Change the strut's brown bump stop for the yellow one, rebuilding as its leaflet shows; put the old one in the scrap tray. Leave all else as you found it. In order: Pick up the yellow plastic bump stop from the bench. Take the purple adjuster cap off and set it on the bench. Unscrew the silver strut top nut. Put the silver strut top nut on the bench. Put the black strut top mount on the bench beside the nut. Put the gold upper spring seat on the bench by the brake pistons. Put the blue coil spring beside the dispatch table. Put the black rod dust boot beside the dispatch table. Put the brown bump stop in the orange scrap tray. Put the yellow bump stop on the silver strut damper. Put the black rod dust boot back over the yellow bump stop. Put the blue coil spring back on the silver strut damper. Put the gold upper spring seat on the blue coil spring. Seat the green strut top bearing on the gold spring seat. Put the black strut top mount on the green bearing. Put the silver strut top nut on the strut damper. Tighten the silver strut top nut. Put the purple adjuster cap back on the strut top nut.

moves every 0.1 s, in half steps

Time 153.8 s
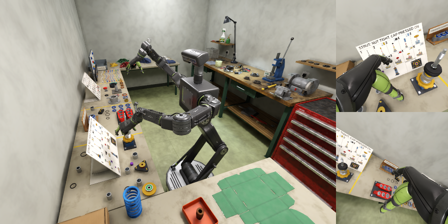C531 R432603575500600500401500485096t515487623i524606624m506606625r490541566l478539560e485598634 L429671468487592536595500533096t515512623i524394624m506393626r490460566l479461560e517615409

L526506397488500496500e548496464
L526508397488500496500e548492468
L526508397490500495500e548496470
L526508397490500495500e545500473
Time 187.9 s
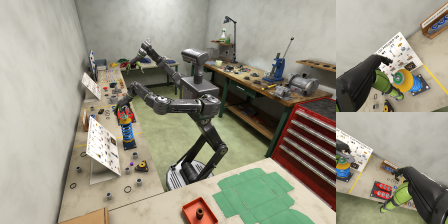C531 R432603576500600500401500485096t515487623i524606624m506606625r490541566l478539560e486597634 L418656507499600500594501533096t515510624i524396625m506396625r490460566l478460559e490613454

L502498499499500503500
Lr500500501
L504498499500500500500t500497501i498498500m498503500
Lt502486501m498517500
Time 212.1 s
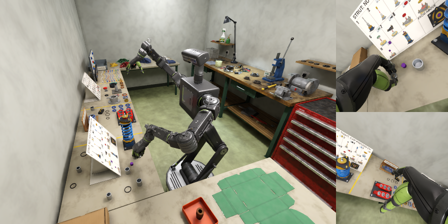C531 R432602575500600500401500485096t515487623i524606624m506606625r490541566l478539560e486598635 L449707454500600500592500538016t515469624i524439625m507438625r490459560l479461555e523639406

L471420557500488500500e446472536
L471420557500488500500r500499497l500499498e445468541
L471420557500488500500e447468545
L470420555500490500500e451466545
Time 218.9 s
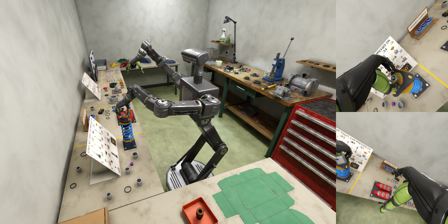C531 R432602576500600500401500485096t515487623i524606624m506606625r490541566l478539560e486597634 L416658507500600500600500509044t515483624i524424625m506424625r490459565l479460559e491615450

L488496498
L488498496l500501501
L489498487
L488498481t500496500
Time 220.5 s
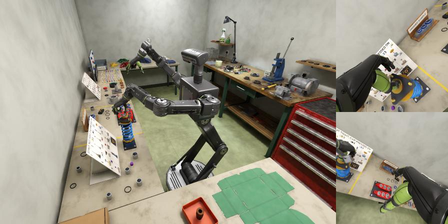C531 R432602576500600500401500485096t515487623i524606624m506606625r490541566l478539560e486597634 L412658509500600500600500509040t520479624i524424625m506424625r490459566l479461560e490616454

L510498477t494507500e504494483
L503498471t492506500
L496498469t489503500
L490500474t489498500
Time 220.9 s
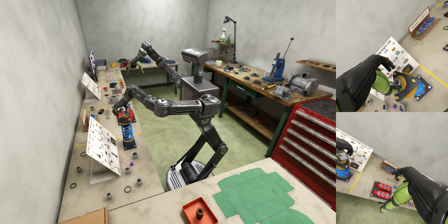C531 R433602576500600500401500485096t515487623i524606624m506606625r490541566l478539560e486597634 L413658505500600500600500509053t515492625i524424625m506424625r490459566l479461560e491615451

L483498485t491493499
L481498501t496490499
L486498514t501490500
L495498521t503493500
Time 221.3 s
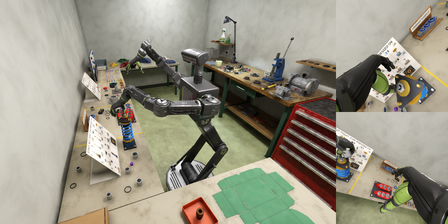C531 R432603575500600500401500485096t515487623i524606624m506606625r490541566l478539560e486597634 L409658505500600500600500509044t505483623i524424625m506424625r490459566l479461560e490616454

L502496523t507494500
L510498524t510497501
L517498521t512502501
L523498515t512508502
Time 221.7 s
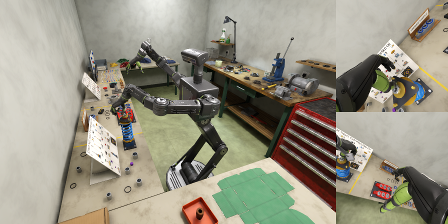C531 R432603576500600500401500485096t515487623i524606624m506606625r490541566l478539560e486597634 L409658509500600500600500509033t514471623i524424625m506424625r490459566l479461560e490615456

L525500503t508512502
L522500489500500500500t503513502
L517500478t499510501
L509500475t497506500
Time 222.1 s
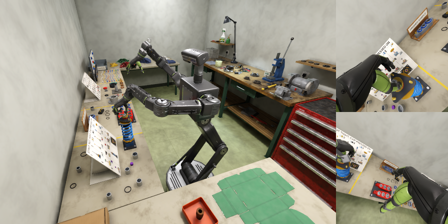C531 R433602576500600500401500485096t515487623i524606624m506606625r490541566l478539560e486597634 L413658508500600500600500509046t523485625i524424625m506424625r490459566l479461560e490616453

L501500474t494504500
L492498475t492501500
L486498482t491496500
L483498490t491491500
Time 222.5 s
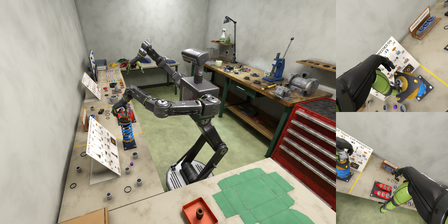C531 R433602576500600500401500485096t515487623i524606624m506606625r490541566l478539560e486597634 L412659504500600500600500509056t515495624i524424625m506424625r490459566l479461560e491616451

L483498500t494487500
L485498512t499485500
L492496523t504485499
L500496528t508487500
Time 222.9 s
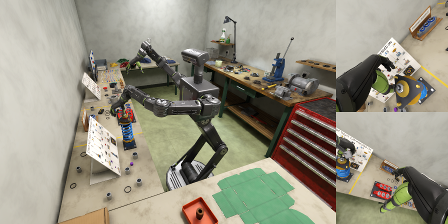C531 R432603575500600500401500485096t515487623i524606624m506606625r490541566l478539560e486597634 L408659505500600499600500509041t505480623i524424625m506424625r490459566l479461560e490616455

L509496529t511492500
L518498523t511500501e500494506
L523498510t509506501
L525498497t506509501
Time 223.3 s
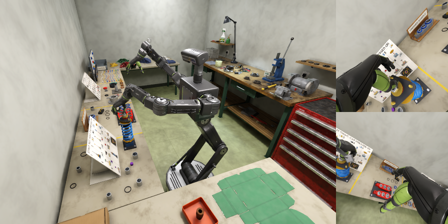C531 R432603576500600500401500485096t515487623i524606624m506606625r490541566l478539560e486597635 L411659510500600500600500508033t519472623i524424625m506424625r490459566l479461560e490615456

L520500486t502511501
L515500477t499512501
L507498474t495511501
L498498473t492509501
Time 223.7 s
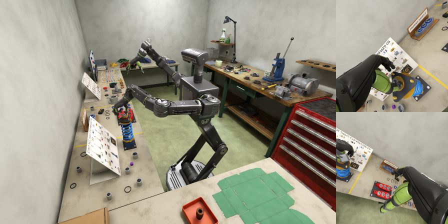C531 R432602576500600500401500485096t515487623i524606624m506606625r490541566l478539560e486597634 L413659507500600500600500509047t525486624i524424625m506424625r490459566l479461560e491615452

L490500474t491505501
L486500480t489499500
L482498492t488492500
L482498503t491487500
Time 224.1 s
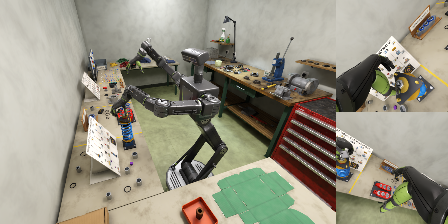C531 R433602575500600500401500485096t515487623i524606624m506606625r490541566l478539560e486597634 L410659504500600500600500509057t511495624i524424625m506424625r490459566l479461560e491616452

L486498514t496484500
L494496524t502484500
L504496526t508486500
L513496527t512490500
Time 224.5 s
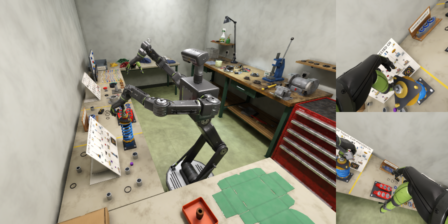C531 R432603575500600500401500485096t515487623i524606624m506606625r490541566l478539560e486597634 L409659507500600499600500509035t504474623i524424625m506424625r490459566l479461560e490616456

L520498522t514498501
L523498510t513506502
L524500495t508510502
L519500484t504512502
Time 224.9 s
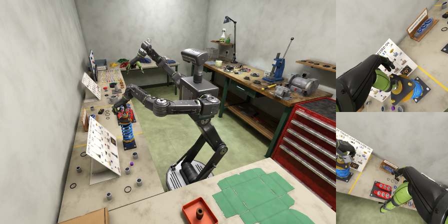C531 R432603576500600500401500485096t515487623i524606624m506606625r490541566l478539560e486597635 L412659509500600500600500508034t522472623i524424625m506424625r490459566l479461560e490616454

L512498476t499513501
L503498471t495513501e505494485
L496500474t492510501
L490498474t488506500
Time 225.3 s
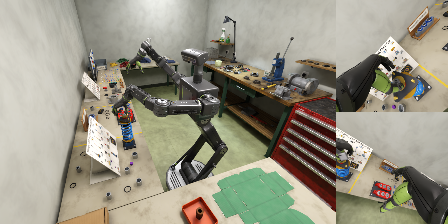C531 R433602576500600500401500485096t515487623i524606624m506606625r490541566l478539560e486597634 L412659506500600500600500509053t525492625i524424625m506424625r490459566l479461560e491615451

L484498482t487499500
L482500492t488492500
L486498497t491486500
Lt496483500
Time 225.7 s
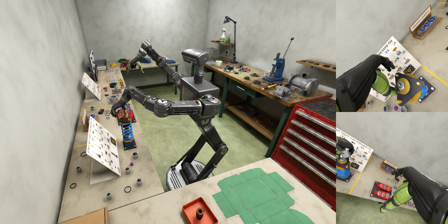C531 R432602575500600500401500485096t515487623i524606624m506606625r490541566l478539560e485597634 L410659503500600500600500509052t509491624i524424625m506424625r490459566l479461560e490616452

Lt501484499
Lt504487499
Lt506491499
Lt507495500
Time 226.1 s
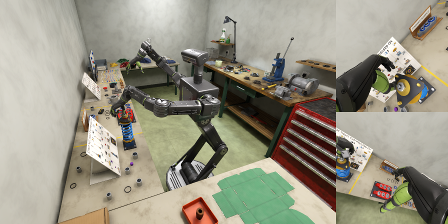C531 R432602576500600500401500485096t515487623i524606624m506606625r490541566l478539560e486598634 L409659504500600500600500509037t510475623i524424625m506424625r490459566l479461560e490616453

Lt507499501
L502498510t506503501
L498498518t505506501
L502498523t504508501
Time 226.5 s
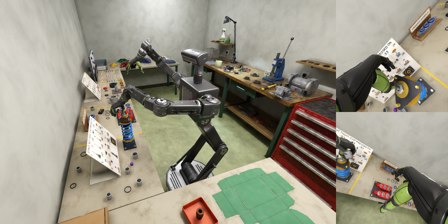C531 R432602575500600500401500485096t515487623i524606624m506606625r490541566l478539560e486598634 L408659506500600500600500509035t515474623i524424625m506424625r490459566l479461560e490616455

L509498522t504510502
L516500518t503511502
L521500509t501512501
L522500496t499512501
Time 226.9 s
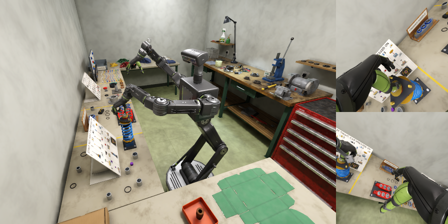C531 R432603576500600500401500485096t515487623i524606624m506606625r490541566l478539560e486598634 L411659510500600500600500509045t519483625i524424625m506424625r490459566l479461560e490616456

L519498484t498508500
L513498480t497501500
L506498478t495498500
L499498477t494496499
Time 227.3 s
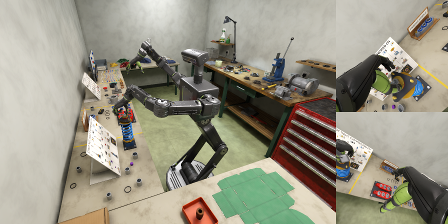C531 R432602576500600500401500485096t515487623i524606624m506606625r490541566l478539560e486597634 L413659507500600500600500509051t519489625i524424625m506424625r490459566l479461560e491616452

L493498477t493494499
L486498480t493492499
L480498488t494488499
L482498503t498486499
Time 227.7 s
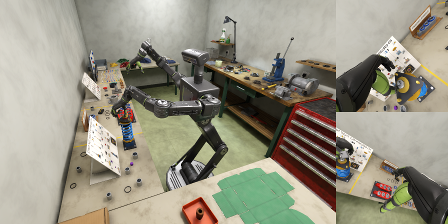C531 R432602575500600500401500485096t515487623i524606624m506606625r490541566l478539560e486597634 L410659503500600500600500509049t509488624i524424625m506424625r490459566l479461560e491616451

L487498516t502487500
L494496524t505490500
L502496527t507494500
L512496525t508499501
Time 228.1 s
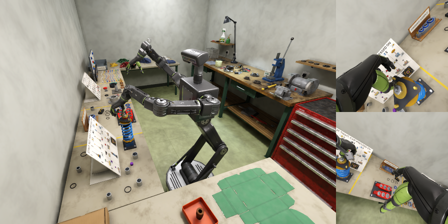C531 R432603576500600500401500485096t515487623i524606624m506606625r490541566l478539560e486598634 L408659508500600500600500509033t511472623i524424625m506424625r490459566l479461560e490617456

L519498516t508504501
L522498506t506508502
L522500496t504511501e501494491
L518498486t500513502
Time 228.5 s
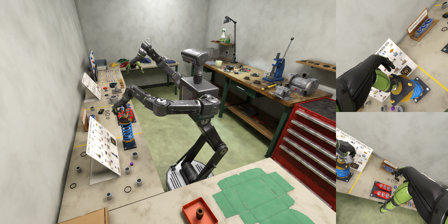C531 R432602576500600500401500485096t515487623i524606624m506606625r490541566l478539560e486597634 L412659509500600500600500509037t522475624i524424625m506424625r490459566l479461560e490616455

L515498479t497513501
L507498474t494511501
L500500472t491509500
L493500472t489509500
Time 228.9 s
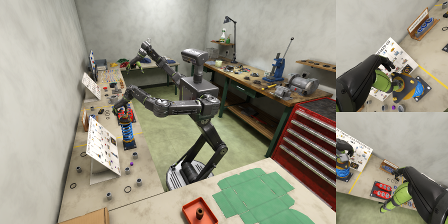C531 R432603576500600500401500485096t515487623i524606624m506606625r490541566l478539560e486597634 L412659507500600501600500509044t528483624i524424625m506424625r490459566l479461560e491616451

L488500475t487509500
L486500482t484506500
L487498488t481503500
L490498497t479498500
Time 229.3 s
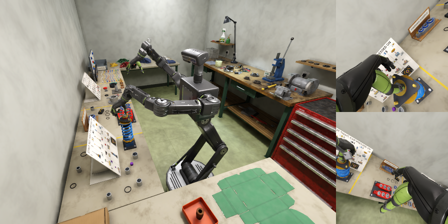C531 R432602576500600500401500485096t515487623i524606624m506606625r490541566l478539560e485597634 L410659507500600501600500509054t527493624i524424625m506424625r490459566l479461560e490616453

L493500505t478494500
L500500504t478491499
L506498504t478488498
L512498497t481487497
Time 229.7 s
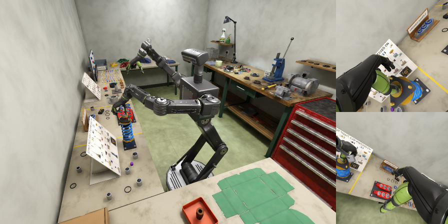C531 R432602576500600500401500485096t515487623i524606624m506606625r490541566l478539560e485597634 L410659510500600501600500509050t513489625i524424625m506424625r490459566l479461560e490616457

L516498492t485487497
L516498481t487489497
L512498471t489492497
L507498463t488495498
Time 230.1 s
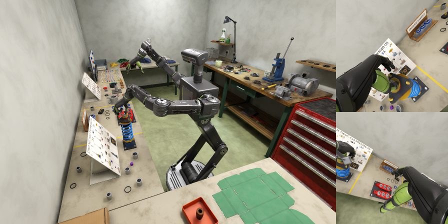C531 R432603576500600500401500485096t515487623i524606624m506606625r490541566l478539560e485597634 L413659510500600501600500509039t515478624i524424625m506424625r490459566l479461560e490616454

L501498459t487498498
L494498457t484500498
L486500458t481501498
L482500464t478501498
